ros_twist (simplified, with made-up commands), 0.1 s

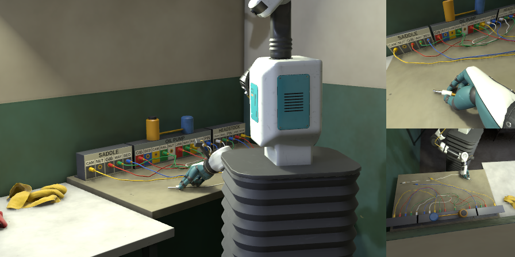R 248 -405 833, 70 -3 -71, -6 -100 -3, 0, tips 16 37 125, 16 60 126, 7 44 70, -10 40 62, -21 40 55. Base. Camera 456 1512 1442, -13 -97 -20, -99 13 -1

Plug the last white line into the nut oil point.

twist: {linear: {x: 0.007, y: -0.003, z: 0.051}, angular: {x: 0.04, y: 0.02, z: -0.09}}
gripper: {position: 0.000}
thumb: {thumb_x: 0.000, thumb_y: 0.000, thumb_z: 0.000}
index: {index_x: 0.000, index_y: 0.000, index_z: 0.000}
middle: {middle_x: 0.000, middle_y: 0.000, middle_z: 0.000}
ring: {ring_x: 0.000, ring_y: 0.000, ring_z: 0.000}
little: {little_x: -0.002, little_y: 0.001, little_z: -0.012}
cmd_vel: {linear: {x: 0.000, y: 0.000}, angular: {z: 0.00}}
